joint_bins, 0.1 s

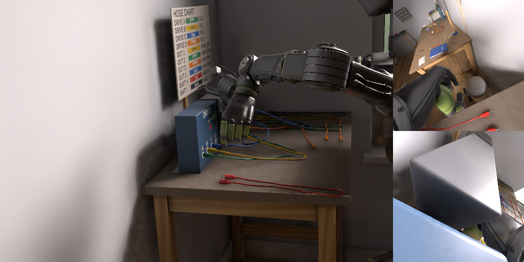R joints 97 -1 -104 56 -101 106 -34, 580 -55 41, 15 5 -99, 0 -100 -5, 0, tips 17 36 106, 20 57 108, 7 45 63, -10 43 56, -22 42 51. L joints 128 55 -121 111 -103 104 -39, 467 366 138, 24 0 -97, 0 -100 0, 9, tips 17 -30 107, 18 -64 108, 6 -43 74, -10 -40 66, -21 -40 60. Torso joints 257. Base. Camera 136 1535 504, 32 -91 -26, -95 -31 -7

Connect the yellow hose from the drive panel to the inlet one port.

129 129 128 131 129 129 130 2 128 128 128 128 128 128 128 128 128 128 128 128 128 128 128 128 128 128 128 128 128 128 24 128 128 128 128 128 128 128 128 128 128 128 128 128 128 128 128 128 128 128
